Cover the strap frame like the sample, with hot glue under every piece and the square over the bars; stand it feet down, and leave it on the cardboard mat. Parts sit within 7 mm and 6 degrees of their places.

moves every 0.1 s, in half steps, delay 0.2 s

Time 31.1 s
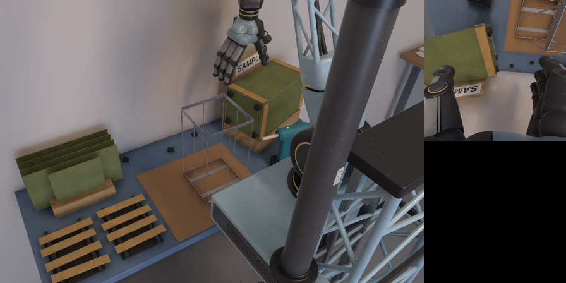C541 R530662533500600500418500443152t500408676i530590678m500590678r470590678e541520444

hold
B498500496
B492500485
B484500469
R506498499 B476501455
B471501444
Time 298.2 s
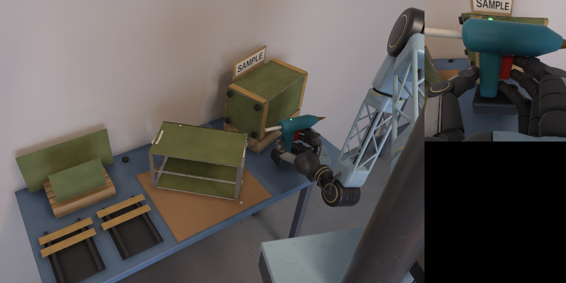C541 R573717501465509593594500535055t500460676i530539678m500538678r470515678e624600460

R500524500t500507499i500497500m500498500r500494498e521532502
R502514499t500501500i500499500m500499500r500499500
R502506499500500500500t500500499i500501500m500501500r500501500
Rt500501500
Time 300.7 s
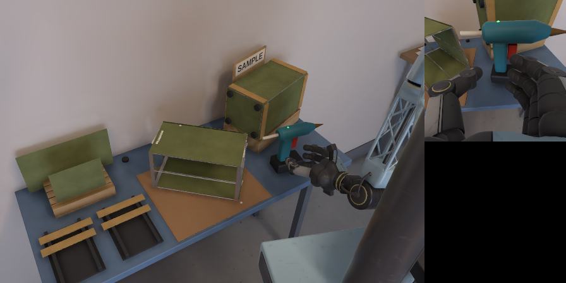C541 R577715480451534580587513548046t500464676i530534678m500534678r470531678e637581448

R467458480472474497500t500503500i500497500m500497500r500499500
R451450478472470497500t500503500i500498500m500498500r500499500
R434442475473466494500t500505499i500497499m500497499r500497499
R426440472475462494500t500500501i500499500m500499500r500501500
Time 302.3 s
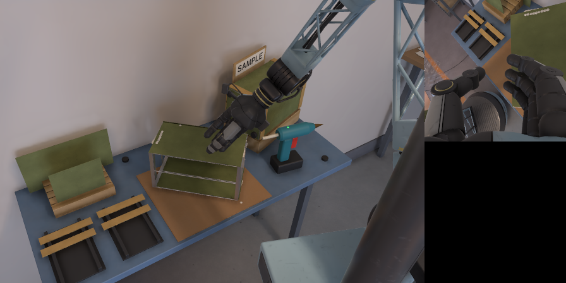C541 R503680456436576486518532593038t500468676i530529678m500530678r470529678e585531414

R363518470510464482500e424544541
R364526467512466483500e414550539
R367532463512468483500e406558536
R369542458513468481500e398566531
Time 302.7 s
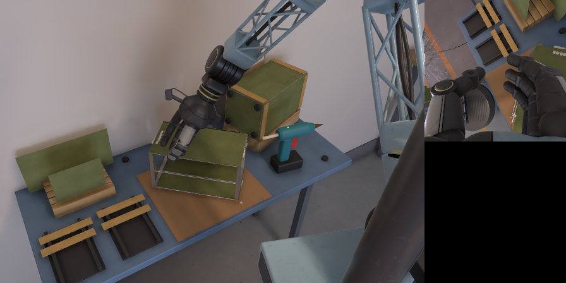C541 R473682450453584475494526596038t500468676i530529678m500530678r470529678e571539422

R372550455516470482500e392574527
R377558450516472482500e389580522
R385562449516474482500e388588515
R393566447517476484500e392594509
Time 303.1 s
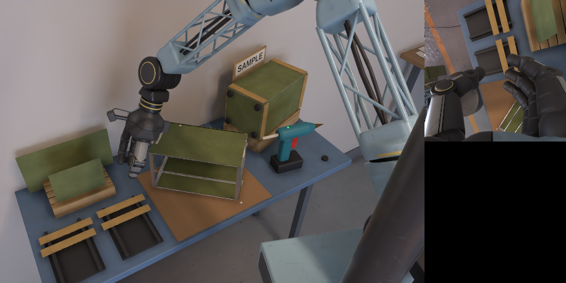C541 R442692439474593474472519594038t500468676i530529678m500530678r470529678e543558431

R404566447518480485500e393582487
R414566447516482486500
R421566446517482488500
R427570445517484490500
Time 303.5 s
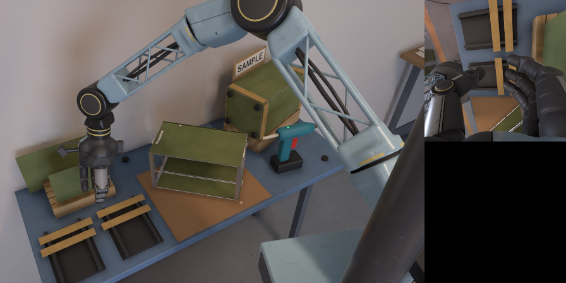C541 R420707428490598481458513590038t500468676i530529678m500530678r470529678e519577429

R433572445520486491500
R448566449521490493500
R464554459519492498500
R486530480512496501500
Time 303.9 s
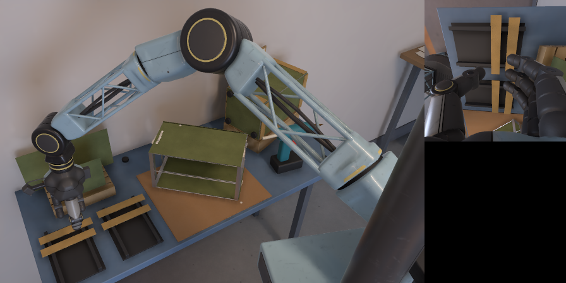C541 R406720418499600491450507586038t500468676i530529678m500530678r470529678e502586418

R498508496
R503498503503500501500
hold
hold
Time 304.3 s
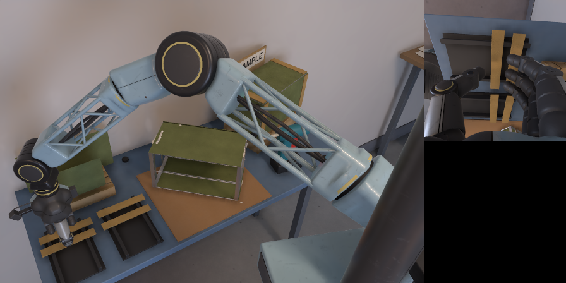C541 R401728413500600500447500585038t500468676i530529678m500529678r470529678e494590409

R504524494e499514507
R508548488
R507548490
R504532494t500501500i500499500m500499500r500499500
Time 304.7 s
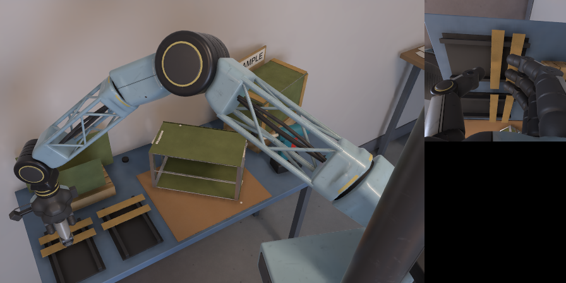C541 R401731412500600501447499585038t500468676i530529678m500529678r470529678e493593410

R503518497t500503500
R503516497t500501500
R505514496t500504500m500501500r500501500
Rt500504500
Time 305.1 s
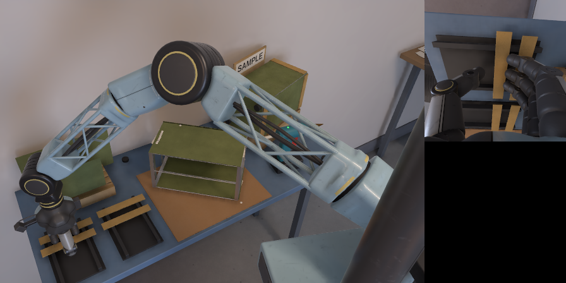C541 R402737411500600501447499585037t500469676i530529678m500529678r470529678e492595409

Rt500504500i500501500
Rt500504501r500501501
R504512498t500504501m500501501r500501501
Rt500505500i500501501
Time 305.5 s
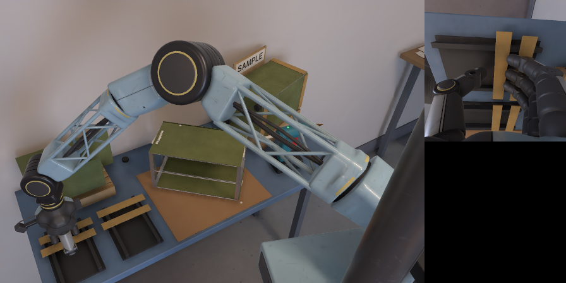C541 R402737410499600502447498585033t500473676i530529677m500529677r470529677e492594409

Rt500506500
Rt500506500
Rt500506500
R504508498t500506500
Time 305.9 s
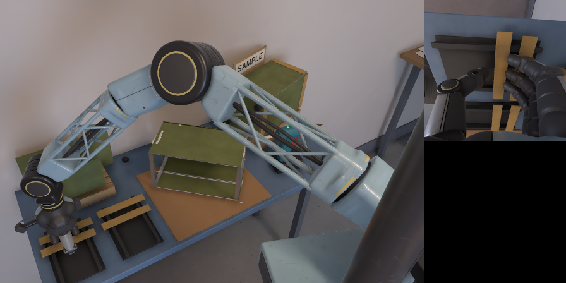C541 R402737410499600502447498585028t500478676i530530677m500530678r470529677e492594409

R504490498t500506500
R504472500500500500500t500506499
R516460506513492509500t500506500e523446496
R528458509529482520500t500502500i500499500m500499500r500499500e524412471
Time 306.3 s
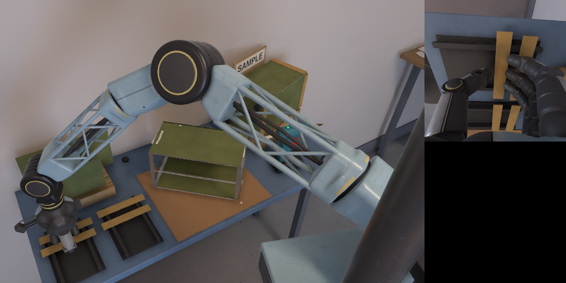C541 R402736410499600501447498585023t500485676i530530678m500530678r470530678e492594409

R537460510537478523500e514394430
R548460509536476517500t500502500i500496500m500496500r500496500e505398404
R562462516536476506500i500495500m500495500r500495500e502412398
R570460523535478500500i500495500m500495500r500495500
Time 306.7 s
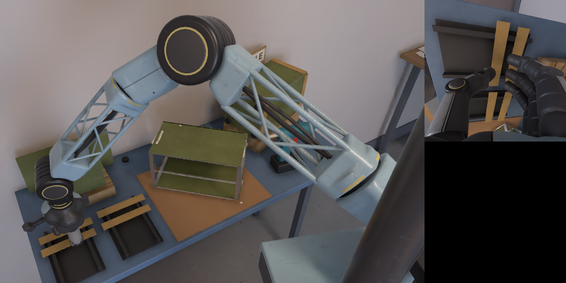C541 R408727412484597521439474575018t500489676i530530678m500530678r470530678e496572396

R579450524534478493500i500495500m500494500r500495500
R600422527539474480500t500501500i500495500m500495500r500495500
R614396534539474469500i500495500m500494500r500495500
R608384539533478461500i500495500m500494500r500495500
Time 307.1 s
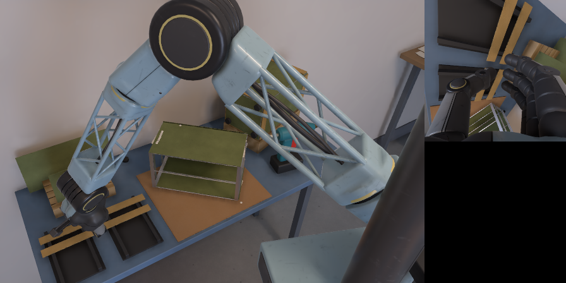C541 R421719417480590538428460557011t500491676i530525678m500524678r470524678e497560380

R592386544525482458500i500495500m500494500r500495500
R576398551516486458500i500495500m500494500r500495500
R564410559507488457500i500495500m500494500r500495500
R556422571501490458500i500495500m500494500r500495500
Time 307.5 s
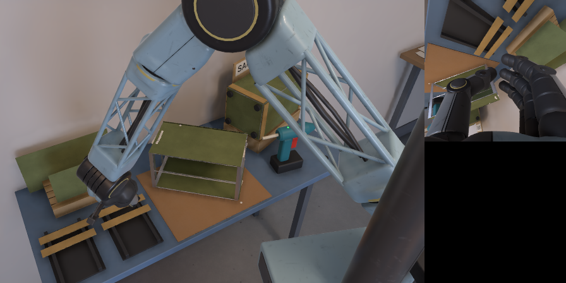C541 R443696425492582556411468533003t500491676i530519678m500518678r470519678e511542372

R548442592493494461500i500495500m500494500r500495500
R543462610486496465500i500495500m500494500r500495500
R536484620480496470500i500494500m500495499r500494500
R528508619473496479500t500502500i500499500m500497499r500499500e517536602
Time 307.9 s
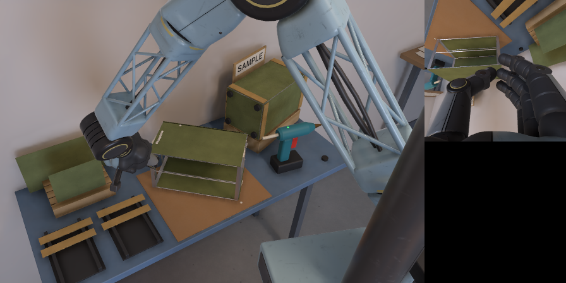C541 R456679440510581558403495525000t500491676i530513678m500512679r470513678e522536379

R523524619469498485500t500504498i500499499m500496498r500499499
R520540618466500493500t500504498e507558602
R515552612460502503500e498564589
R512552595455504512500e504566586
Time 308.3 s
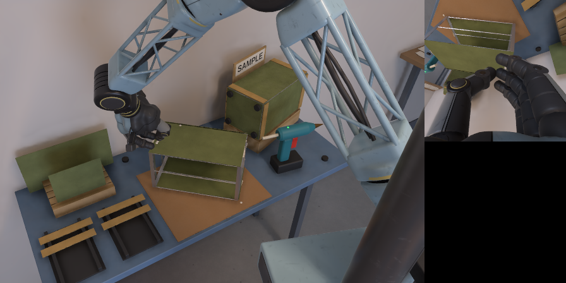C541 R464681469524589539404518520000t500491676i530509678m500510679r470509678e526546405

R511550578448506521500e520566592
R509538555453506523500e528556582
R505520526474504516500e521530546
R500504504e510508513
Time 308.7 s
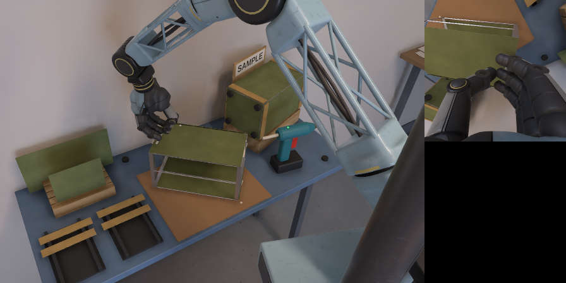C541 R466692487516599505403515518000t500491676i530509677m500511679r470509677e529561423

hold
hold
R508468490497522503500t500500499i500501500m500498499r500501500
R513430476495542509500t500487501i500513502m500511501r500513502
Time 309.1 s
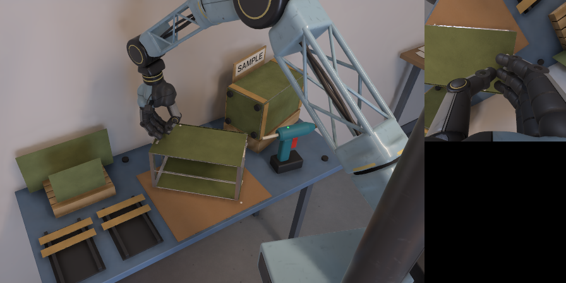C541 R466693489512599498402512518000t500491676i530509677m500511679r470509677e530562425

R528400465495546513500t500470501i500528502m500520500r500528502
R541394460494544516500t500466500i500533500m500526499r500533500
R555394462494540520500t500472499i500524499m500519499
R565400464494536520500i500513499m500518499r500514499
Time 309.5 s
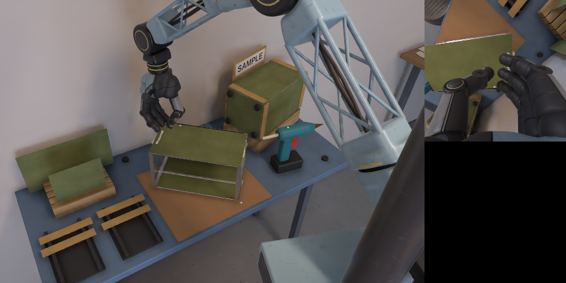C541 R470678484503600493410506543025t500475677i530526679m500523679r470526679e541547418

R577408467495534522500
R583416471493534523500r500502500
R597424476492534526500
R611436483493534527500i500501500e589442425
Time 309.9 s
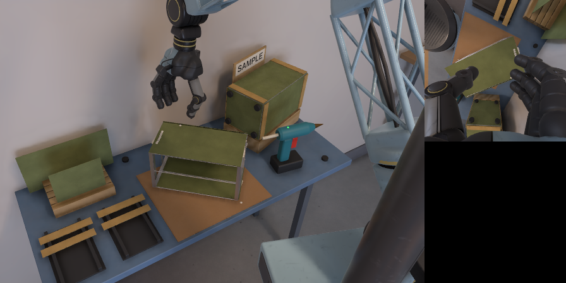C541 R482660477487599491423495564065t500454676i530544678m500542678r470544678e556533408

R618452489493534529500
R618466493493534527500
R620482498494534527500
R620498503494532527500
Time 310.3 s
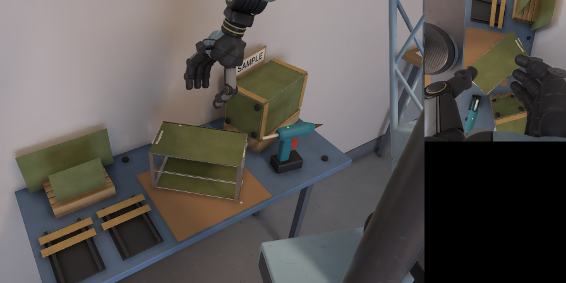C541 R503646473465594494444485581069t500453676i530545678m500545678r470545678e576520392

R623510506493532527500
R626526511493534529500
R627540513493536529500
R622554513493538529500
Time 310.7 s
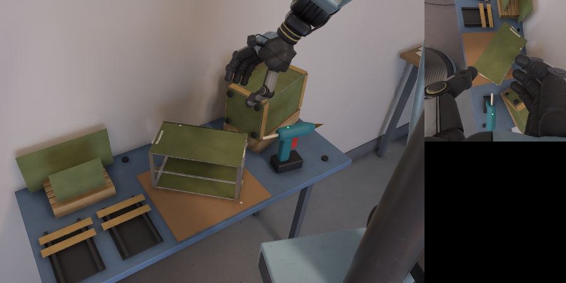C541 R529644474446584501469479593069t500453676i530545678m500545678r470545678e589516383

R614566514495538528500
R607578513495538528500
R600586512497538528500
R586592510499536527500
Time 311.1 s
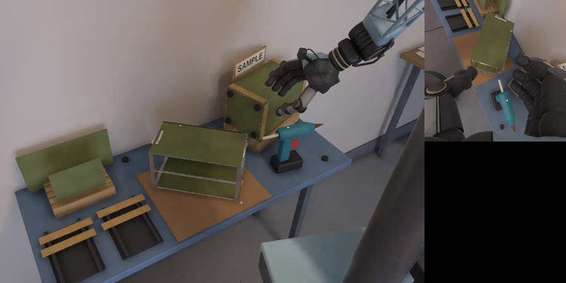C541 R558657478430569517505480598069t500453676i530545678m500545678r470545678e604521394

R573594506498536525500e577562584
R557592505499536522500
R543588503500534520500
R538584501502532519500
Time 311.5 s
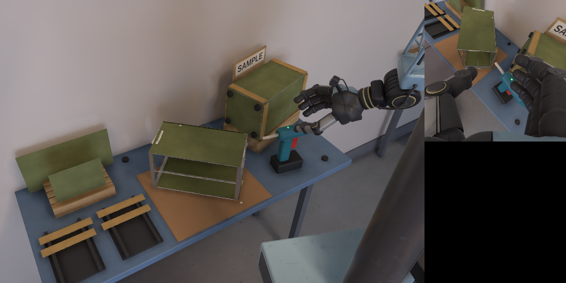C541 R576676480425555536535486593069t500453676i530545678m500545678r470545678e622534412

R528580498504530518500
R516576497503530516500
R508572494505530515500
R506568495505528515500
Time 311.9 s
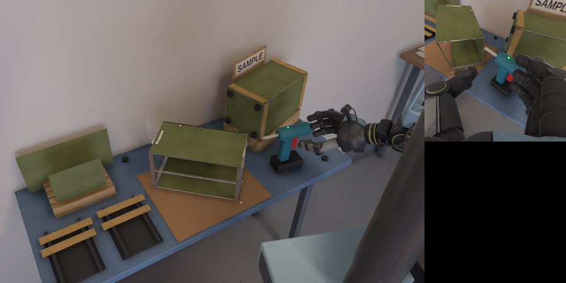C541 R583692481427544553555491583069t500453676i530545678m500545678r470545678e634547423

R500562496507528515500
R493554494508528514500
R490550493510528513500
R489548496510528513500
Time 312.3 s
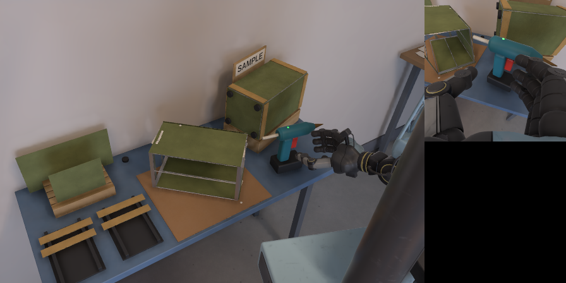C541 R585707480436534569572495570069t500453676i530545678m500545678r470545678e646568435

R488540499513528514500
R486530502517530512500
R485524505518530511500
R485522507518528511500
